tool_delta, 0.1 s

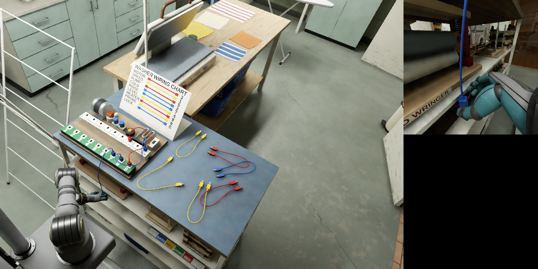R -400 1513 866, 21 68 70, 96 -2 -26, 39, tips 13 13 105, 18 65 105, 3 65 105. Base. Camera 2156, 9 73 68, 99 -12 0

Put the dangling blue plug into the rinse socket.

R500500506500500500499t500500500i500500500m500500500 B500500500
